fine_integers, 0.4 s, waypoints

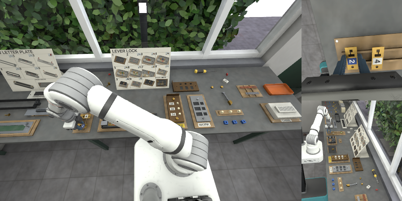R 294 576 26, 0 1 -100, 100 -2 0, 29. Base. Camera -7 145 742, 54 -4 -84, -7 -100 0
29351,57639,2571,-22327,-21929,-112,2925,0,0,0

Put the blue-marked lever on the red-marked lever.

29355,56704,6788,-22330,-21931,-125,14,4,0,0
